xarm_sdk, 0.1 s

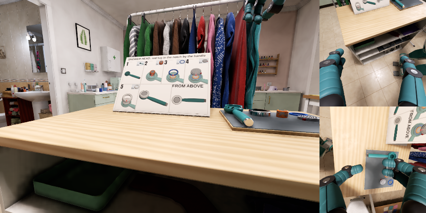R 248 -468 1124, 30 -8 -95, 58 -78 25, 40, tips 0 -30 130, 12 27 131, -12 27 131. L 505 188 1088, 10 -75 -66, -100 -7 -6, 126, tips 0 75 145, 12 -74 147, -12 -74 147. Base. Head -45 9. Camera 163 -66 984, 70 -70 -16, -71 -71 0
right.set_servo_cartesian([248.5, -468.1, 1124.5, 165.5, -10.5, 39.4])
right.set_gripper_position(267)
right.move_thumb(0.0, -29.6, 130.4)
right.move_index(11.5, 27.1, 130.6)
right.move_middle(-11.5, 27.1, 130.6)
left.set_servo_cartesian([504.9, 188.4, 1088.2, -174.6, -48.7, -89.9])
left.set_gripper_position(850)
left.move_thumb(0.0, 75.1, 145.4)
left.move_index(11.5, -74.1, 146.5)
left.move_middle(-11.5, -74.1, 146.5)
base.move(0.0, 0.0, 0.0)
head.move(-45.0, 8.9)

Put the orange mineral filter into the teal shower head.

right.set_servo_cartesian([241.8, -514.5, 1102.7, 159.1, -6.1, 30.8])
right.set_gripper_position(281)
right.move_thumb(0.0, -30.6, 129.4)
right.move_index(11.5, 26.7, 130.7)
right.move_middle(-11.5, 26.7, 130.7)
left.set_servo_cartesian([504.8, 188.4, 1088.2, -174.5, -48.7, -90.0])
base.move(-0.2, -0.1, 0.0)
